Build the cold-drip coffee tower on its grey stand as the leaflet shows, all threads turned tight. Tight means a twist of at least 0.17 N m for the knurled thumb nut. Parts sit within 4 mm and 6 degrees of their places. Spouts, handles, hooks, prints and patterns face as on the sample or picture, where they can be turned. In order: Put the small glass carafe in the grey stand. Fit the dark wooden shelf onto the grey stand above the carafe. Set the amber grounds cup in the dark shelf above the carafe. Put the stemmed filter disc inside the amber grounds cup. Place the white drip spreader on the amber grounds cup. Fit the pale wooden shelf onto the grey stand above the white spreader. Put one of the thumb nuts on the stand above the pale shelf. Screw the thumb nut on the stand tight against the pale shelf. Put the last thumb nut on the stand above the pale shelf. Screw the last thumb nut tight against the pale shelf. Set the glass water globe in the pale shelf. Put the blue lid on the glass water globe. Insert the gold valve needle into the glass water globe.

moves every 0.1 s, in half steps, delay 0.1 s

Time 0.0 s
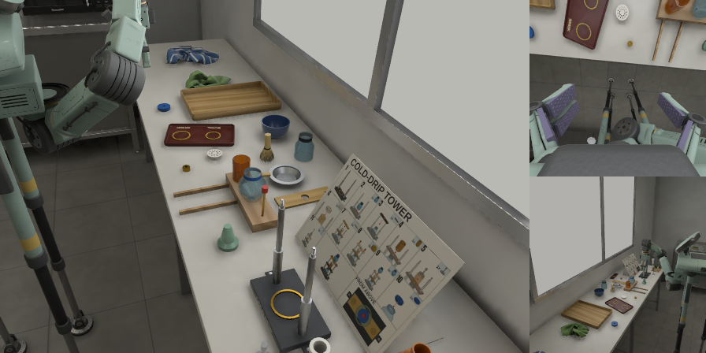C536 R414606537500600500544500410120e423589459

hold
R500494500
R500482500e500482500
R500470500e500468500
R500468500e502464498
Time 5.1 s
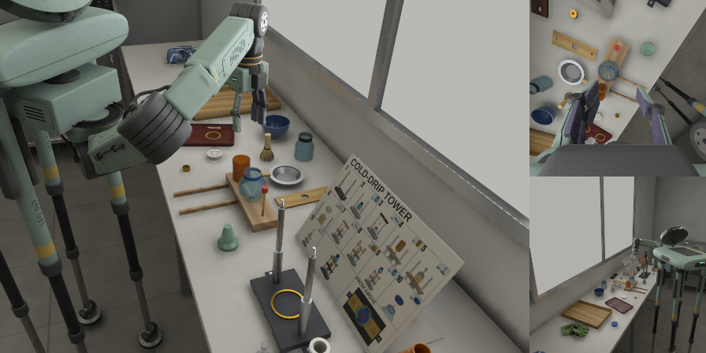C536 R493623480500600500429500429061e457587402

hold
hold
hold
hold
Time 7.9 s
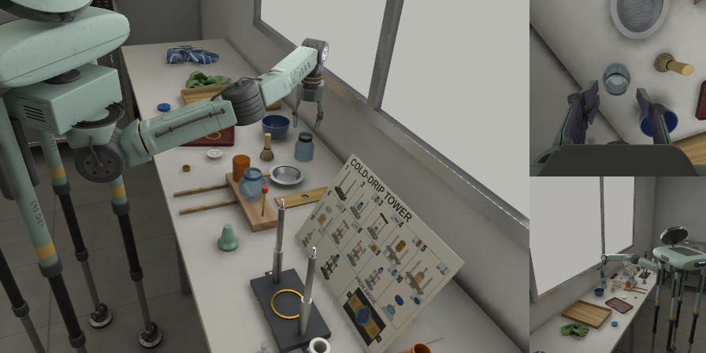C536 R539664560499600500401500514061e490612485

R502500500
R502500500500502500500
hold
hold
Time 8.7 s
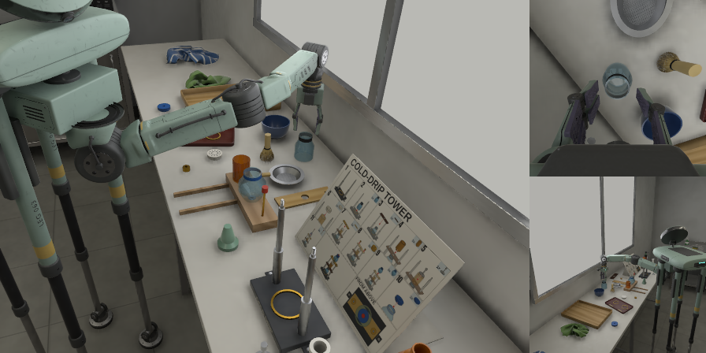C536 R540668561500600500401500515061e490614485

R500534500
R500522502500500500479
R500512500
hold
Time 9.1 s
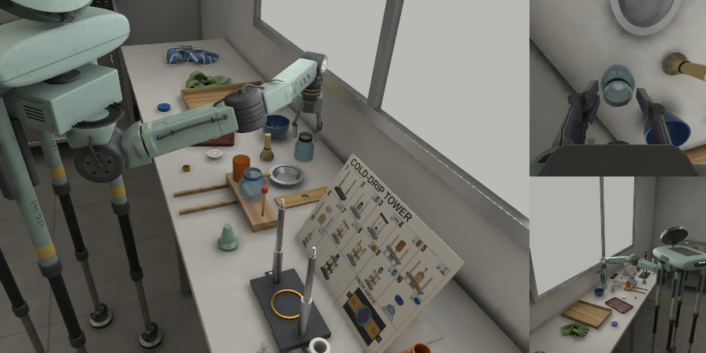C536 R540674561500600500401500515059e491617485

hold
hold
hold
hold
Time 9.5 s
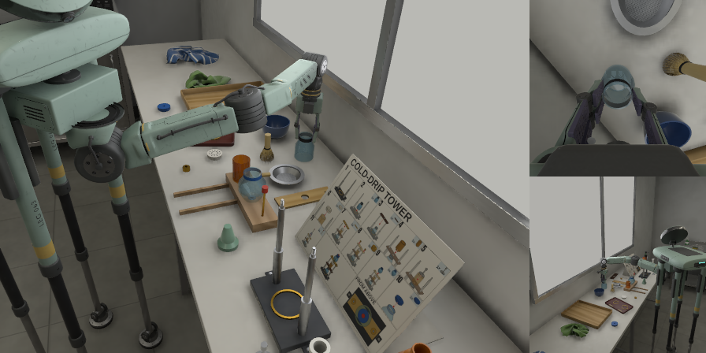C536 R540675560500600500401500515045e491617485

R500500500500500500495
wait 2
R500484498
R499464492
R496438472500504500500
R492424449500510500500
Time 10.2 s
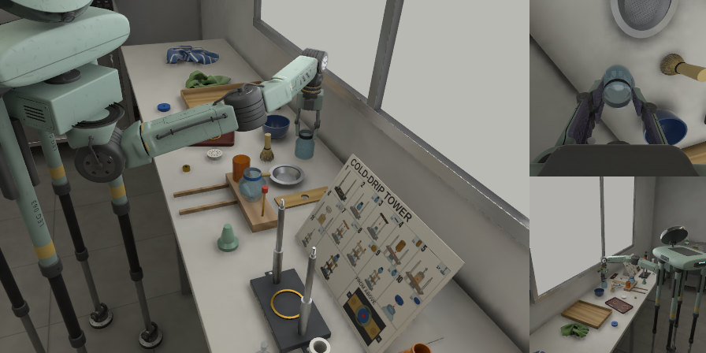C536 R539668558500600500401500516045e491614482

R489426425500514500500
R486436407498516500500
R484448395498518502500
R486458391498518502500
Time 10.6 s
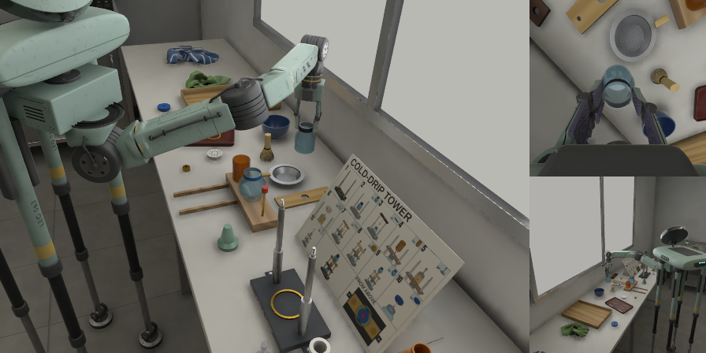C536 R537656543501600499403501525045e492606469

R486468391498518502500
R483474389496520503500
R483478385496520503500e481494400
R485482385496520503500e479504402
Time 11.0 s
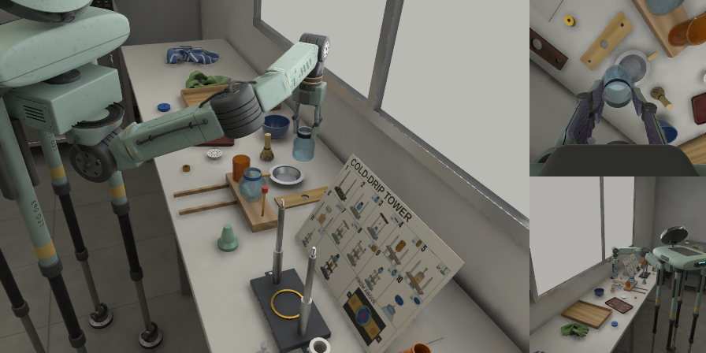C536 R533649517500600498408501539045e488599442

R487486383498520502500
R487488385496520503500
R487490385496520503500
R487492387498518502500
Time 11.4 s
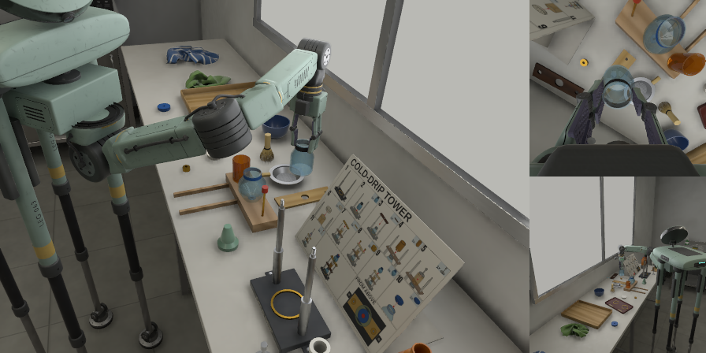C536 R531646496499600497414501551045e483599426

R489494382498518502500
R491494384498518502500
R493496386498520502500
R497500385498520502500
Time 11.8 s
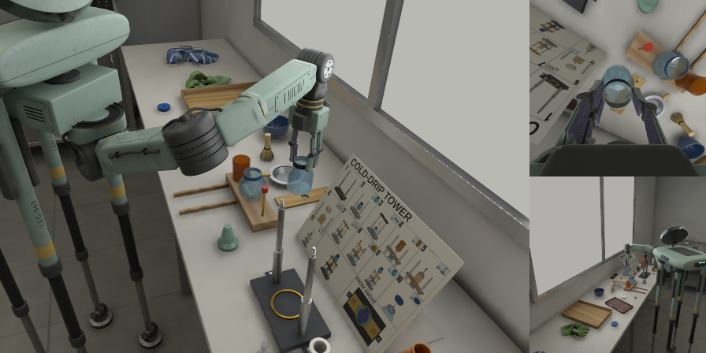C536 R529645472497600496421500562045e472598409

R501502387498518502500
R503506386500518500500
R505508386500518498500
R507512386500520498500
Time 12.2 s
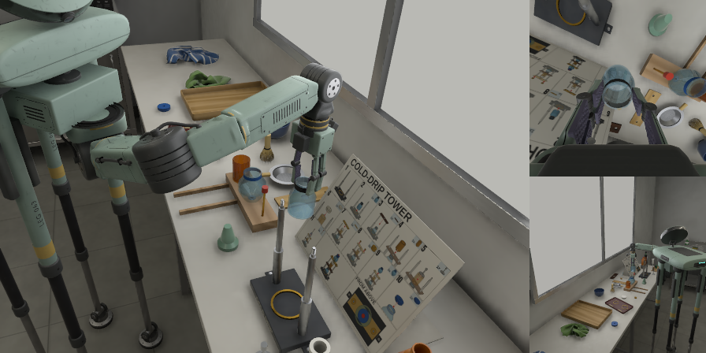C536 R529646448496600497431500572045e462599397

R507516386500520500500
R507520386502520500500
R504526388502520498500
R498534391500520498500
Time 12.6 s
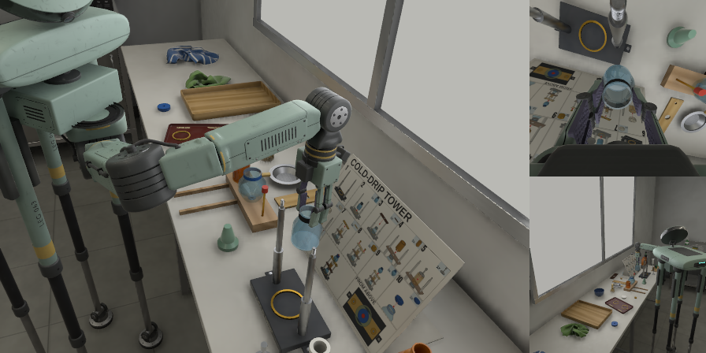C536 R530650424496600499442499581045e453602388

R489544397500522498500
R480552408500522498500
R471554426500520498500
R466548450502516498500
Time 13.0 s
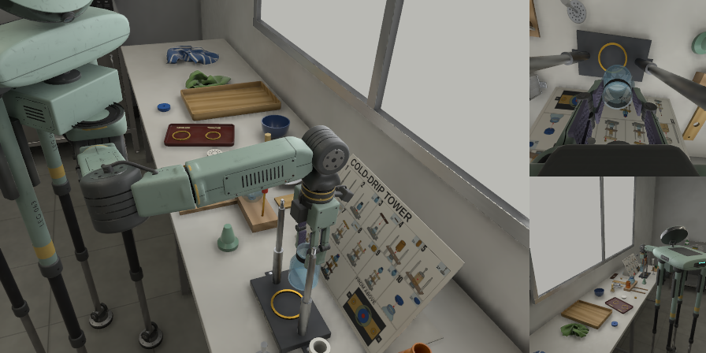C536 R527660404498600499455500589045e443608381

R469536470502512498500
R475526483500508498500
R483514492500506498500
R490508498
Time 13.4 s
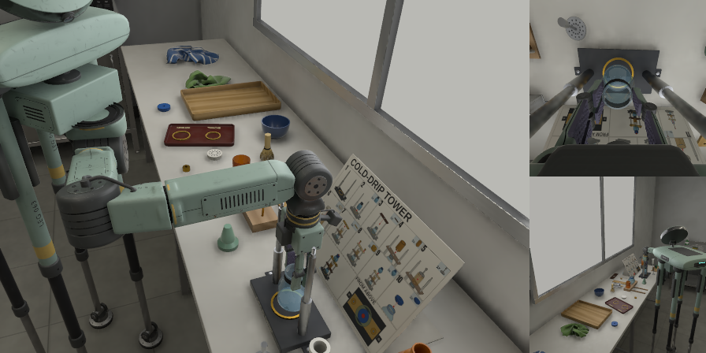C536 R522667398499600500462500593045e435612376

R496502499
hold
hold
hold
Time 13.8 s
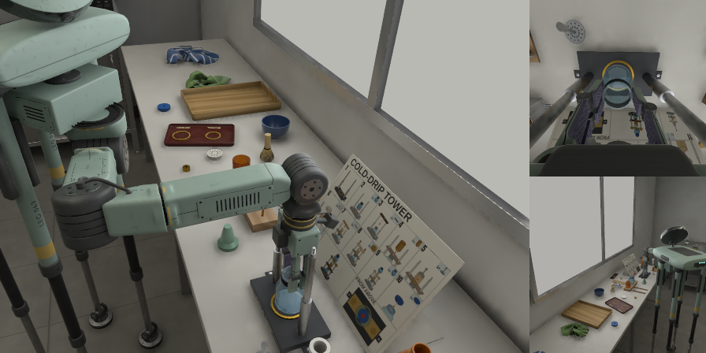C536 R521668398500600500463500593045e433612376

R500500502
R498502502
R496504503
R496506501
R498508500
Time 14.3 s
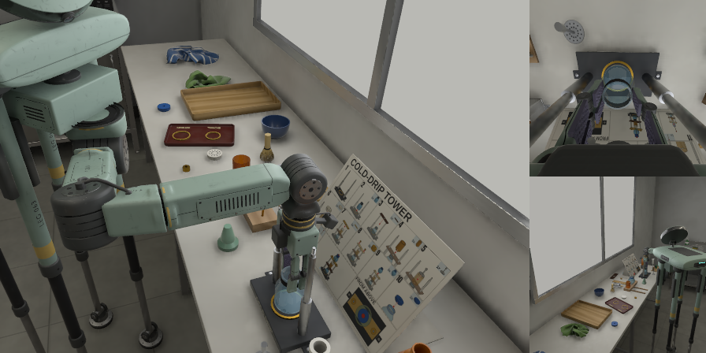C536 R520668398500600500463500593045e433612375

R500510500
R500510500
R500506500
hold
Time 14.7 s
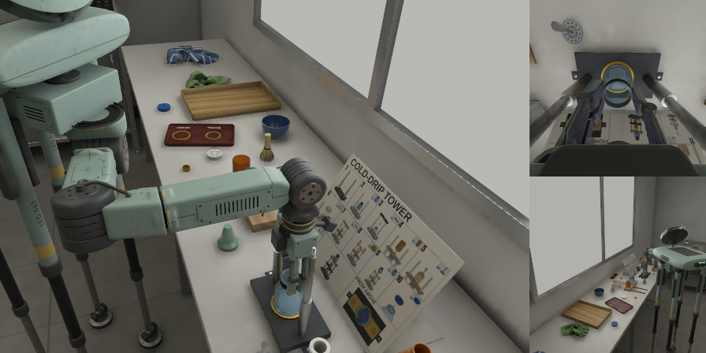C536 R520670398500600500463500593045e433613375

hold
R500502500500502500513
hold
hold
hold
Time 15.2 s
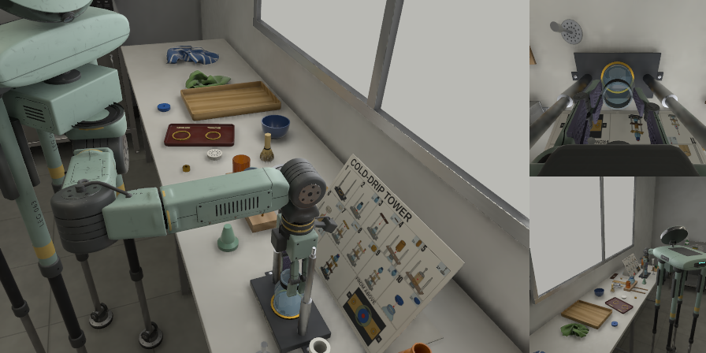C536 R520670398500600500464500593055e433613375

hold
hold
R500492500
R500474500
R507450503498494502508
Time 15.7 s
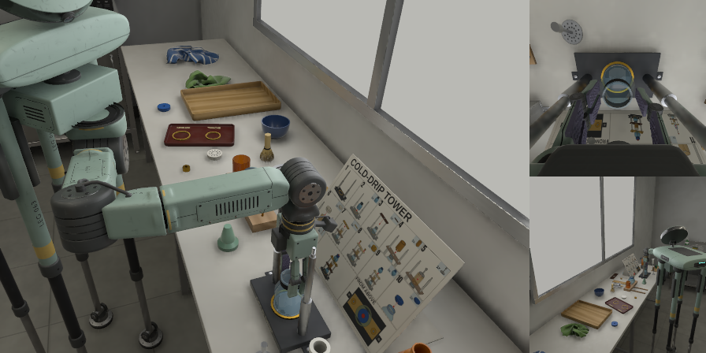C536 R520669398500600500464500593058e433613375

R518424510497486505500
R537410519495474509500
R553412530492458513500
R567422541489446518500
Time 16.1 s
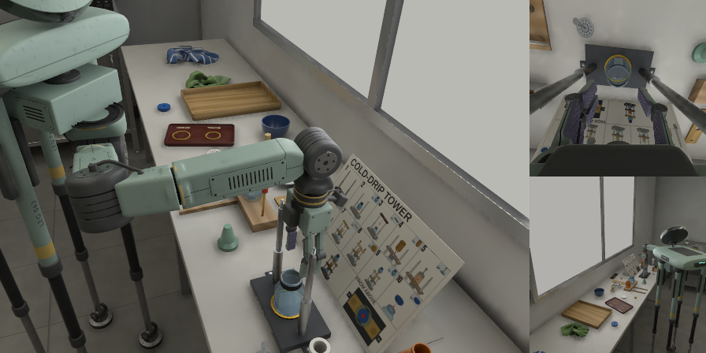C536 R525654400496600498451500587066e439606379

R574436546487442518500
R576444549484440515500
R574448552482438513500
R577450553479436511500
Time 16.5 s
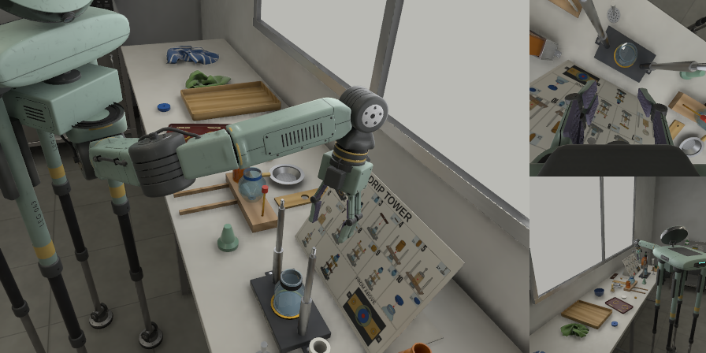C536 R540640410487598484420499560066e460600395

R579452557477436508500
R578454561477438506500
R577452567476438504500
R576460574478442501500
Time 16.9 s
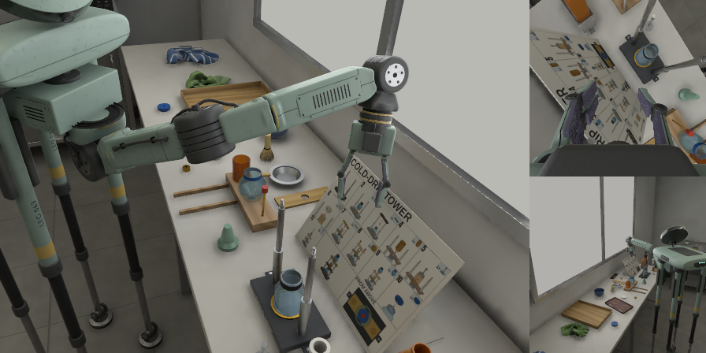C536 R556630422492594465402499519066e476596416

R575470580477444497500
R575484584477448495500
R576498588479452495500
R574518586483456494500
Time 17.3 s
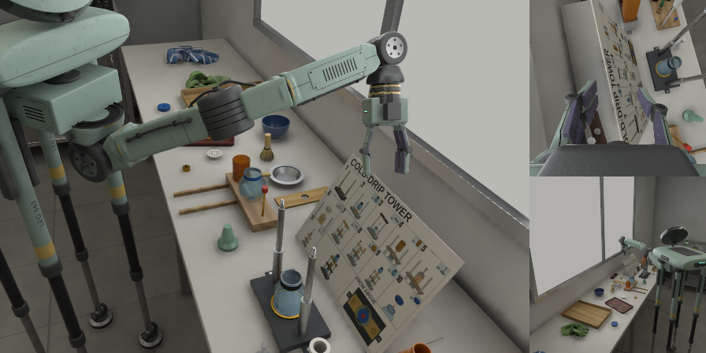C536 R571624439509587452402500481066e484595435

R570536587487460494500
R556558579491466493500
R537580569493470495500
R519598560495474497500
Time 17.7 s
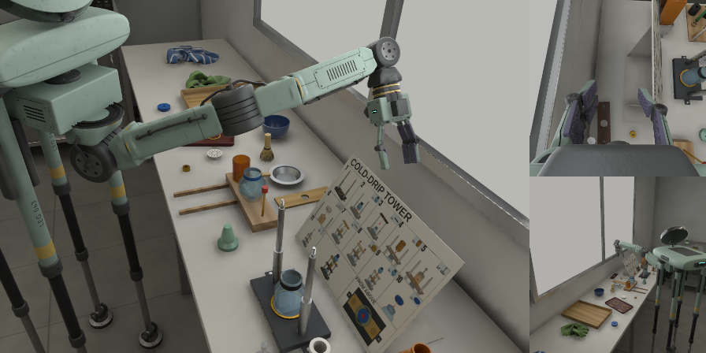C536 R583633456524583449410500456066e489599448

R505604548498478498500
R494606541500482500500
R489606536502484500500
R485608535502484500500
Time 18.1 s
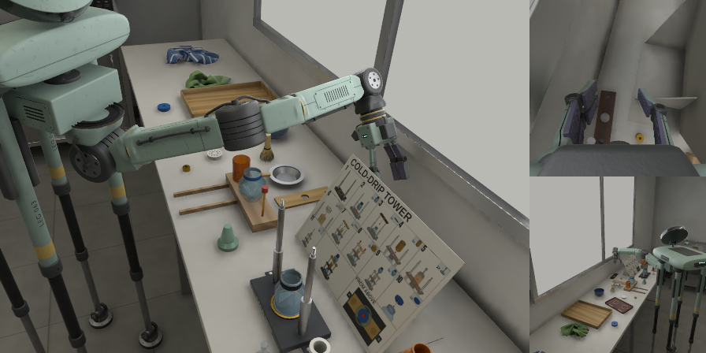C536 R584654466532581452418499443066e491606443

R484602529502486500500
R484592527502488502500
R487572520502490502500
R490550514
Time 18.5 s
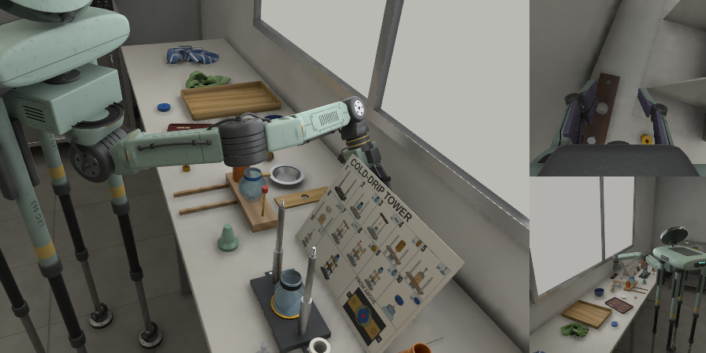C536 R581674472537582456423500436066e492613439

R495530509500496500500
R497516507
R498506502
hold
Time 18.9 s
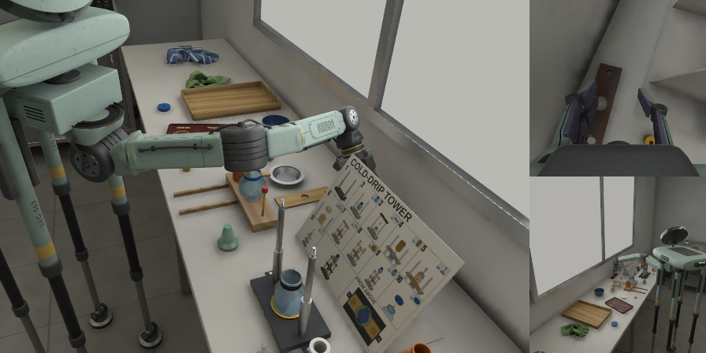C536 R580680474538582457425500434066e492616438

hold
R500500500
R500508500
R500524500
R498538500
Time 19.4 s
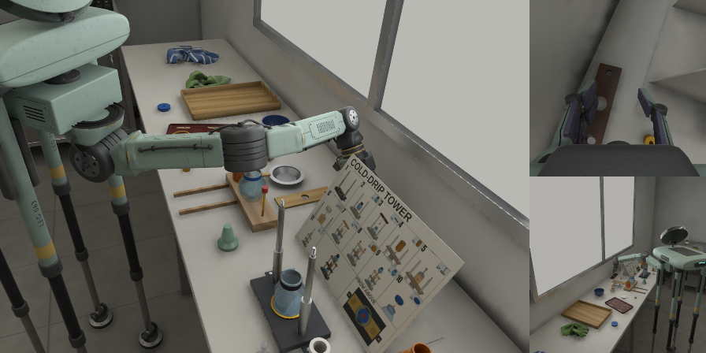C536 R580681474538582457425500434066e493617438

R498544500
R500538502
R500530502
R498516502
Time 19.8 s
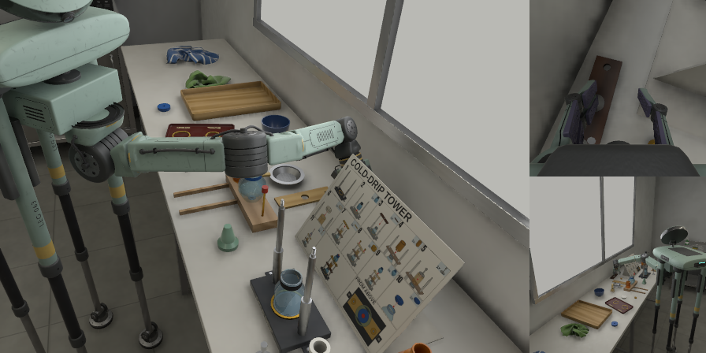C536 R579689474538582457425500434066e493621438

R493508505
R486502514
R479500523
R474498530
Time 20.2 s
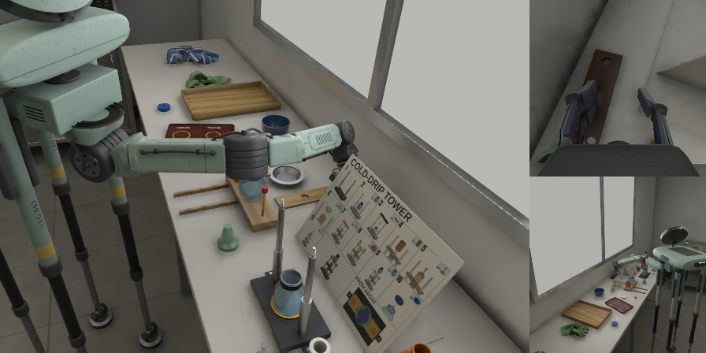C536 R578691476538582457425500434066e494621438

R471500533
R471500535
R472500532
R478500526
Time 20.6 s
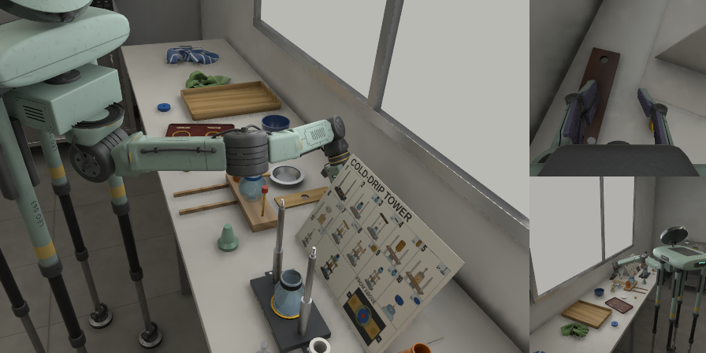C536 R572691483538582457425500434066e494620440

R483500519
R490500512
hold
hold
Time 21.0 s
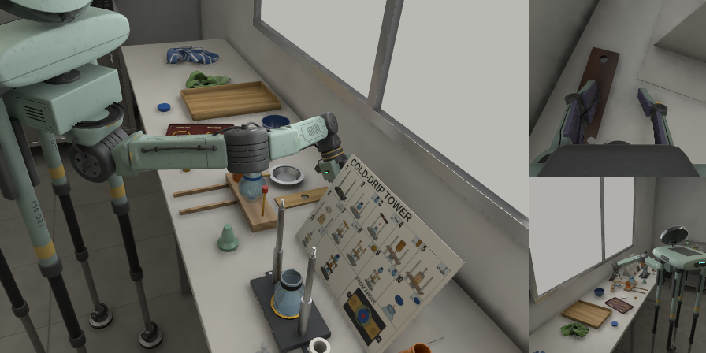C536 R569691486538582457425500434066e494620441

hold
R502488500
R502472500502502502500
R510460502512506510500
R519458505523512519503
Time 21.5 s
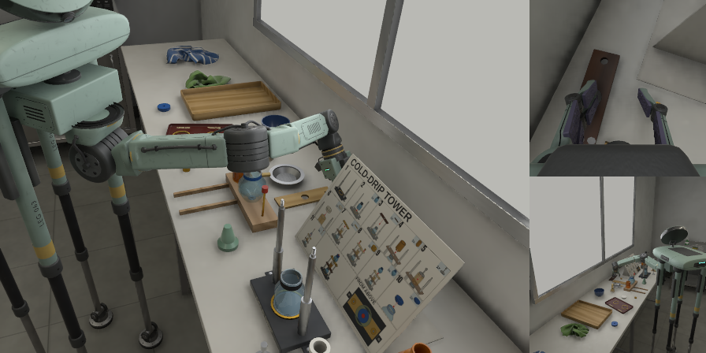C536 R569688486537582457425500434066e494618441

R529472508534518525500
R531492507541520528500
R533506507543520530500
R529510508540518524500
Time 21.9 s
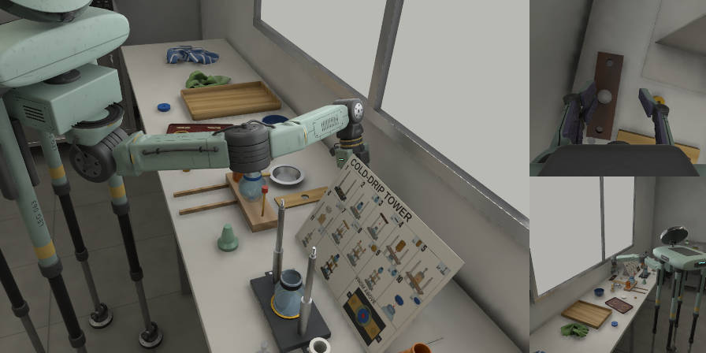C536 R574683488519595473418500443069e495621444

R522512509531514518500
R517510504522510513500
R510508502515508508500
R508504501509506503500
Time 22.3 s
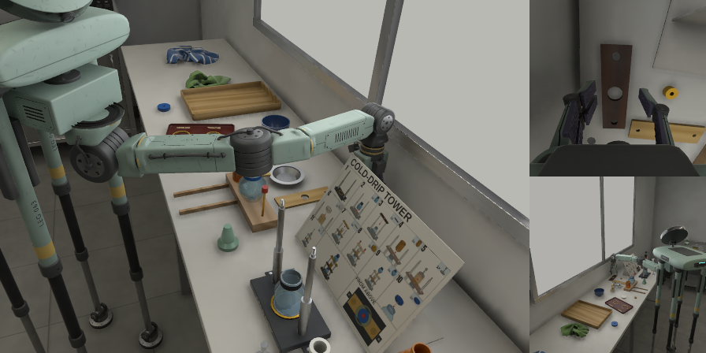C536 R579685489502600496412499452069e496627452

R504502501504502501500
hold
hold
hold
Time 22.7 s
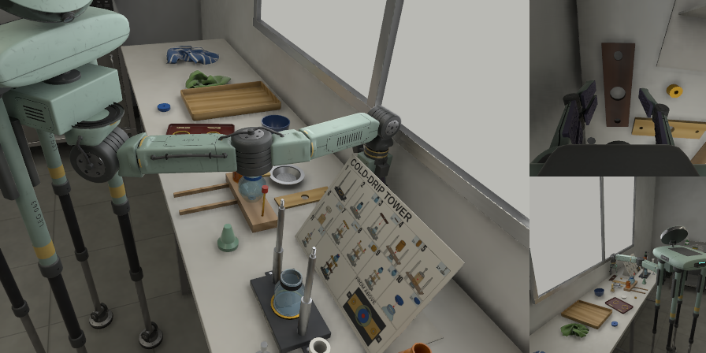C536 R580685489499600500411500454069e497628454

R500510498
R500522498
R500532500
R500530500
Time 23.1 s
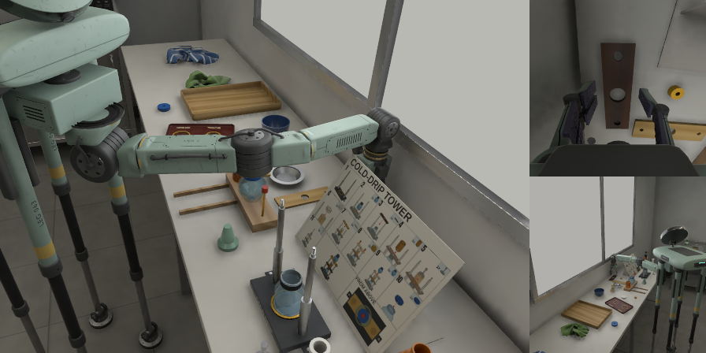C536 R580688489500600500411500454069e497629453

R500524500500500498500
R500516500500500498477
R500508500
R500504500
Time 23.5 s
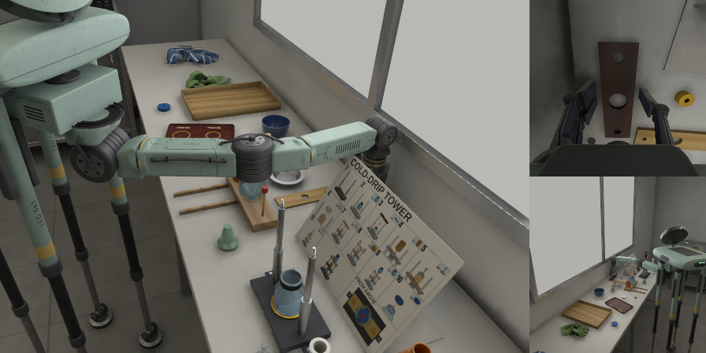C536 R580693489500600500411500454069e497632452

hold
hold
hold
hold
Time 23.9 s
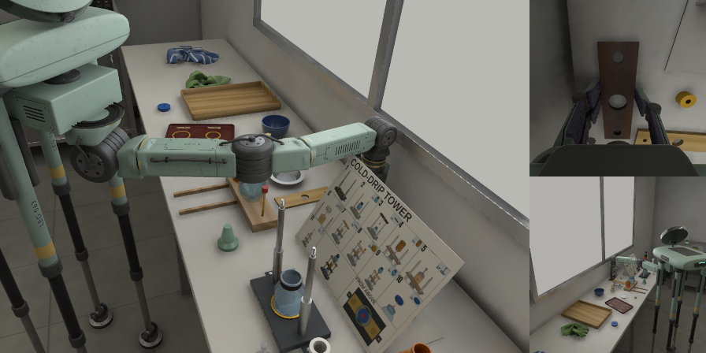C536 R580693489500600500411500454054e497632452

hold
R498484500500500500490
R494464499
R480438501502502502500
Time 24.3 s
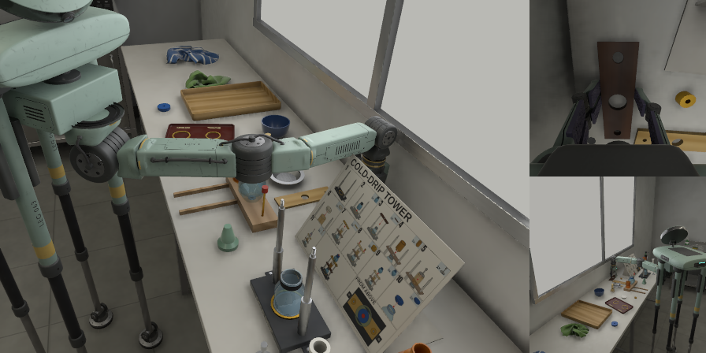C536 R579692489500600500411500454054e497632452

R462422504
R444412506505502503500
R430412506505502503500
R420420506507502505500
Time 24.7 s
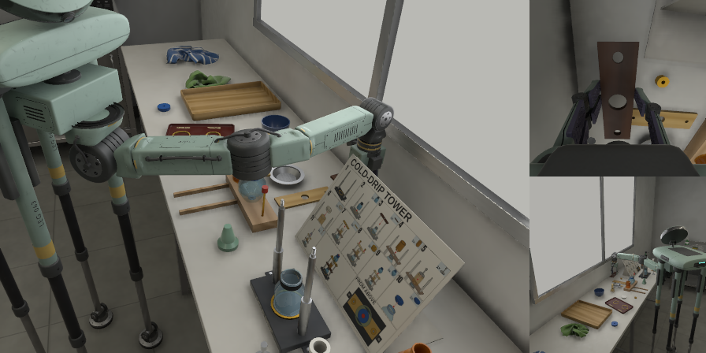C536 R573678490500600501411501455053e495624443

R416426504507502505500e476474433
R413428501507504505500e474474437
R411428499507504505500
R412430491507502505500
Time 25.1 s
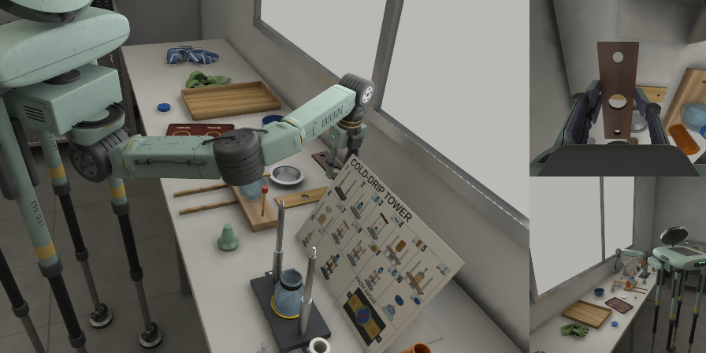C536 R555662491499600506410501457053e490616428

R412430481505502505500
R420432463505504505500
R430436448
R445440427500502502500
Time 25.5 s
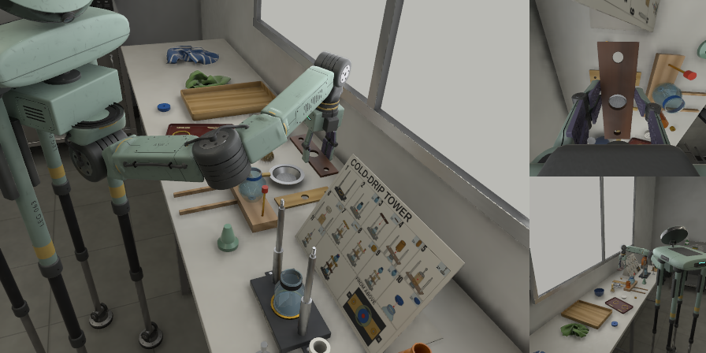C536 R538647487497600509409501459053e482610416

R459446413500502502500
R471452403498502502500
R481456400498502500500
R486460393496502501500
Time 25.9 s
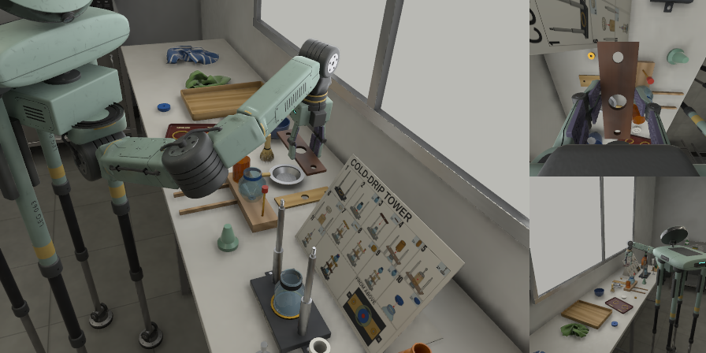C536 R528636470497599510408501460053e471606403

R488464393496502501500
R492468392496502501500e440470464
R494470392496502499500e436466467
R494472392496502499500
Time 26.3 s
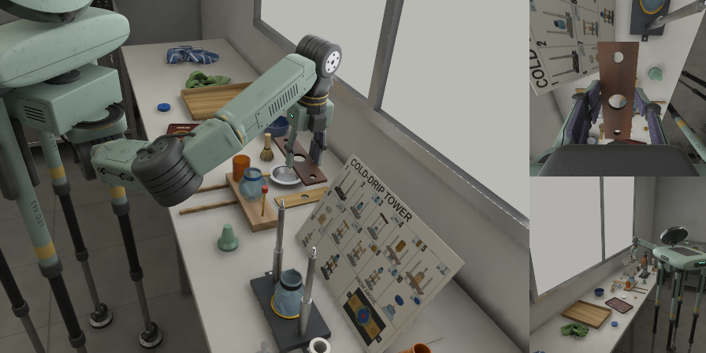C536 R526628448497600507408500462053e460602394

R494476390496502499500
R493482388496502499500
R493488388496502499500
R492496390493500497500
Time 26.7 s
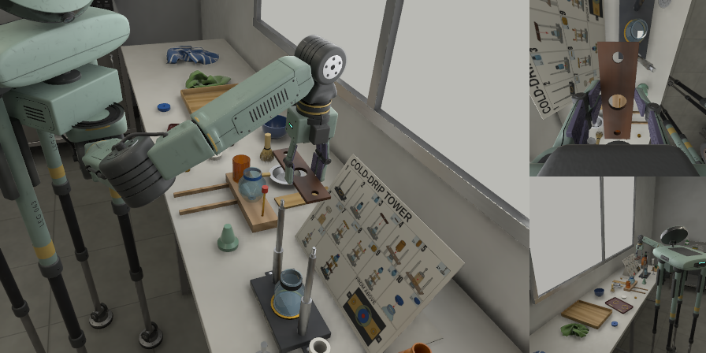C536 R524623425498600505407500463053e450600388

R493504396e459492482
R492510408494500499500e458482488
R493512424e466490489
R495512450496500499500
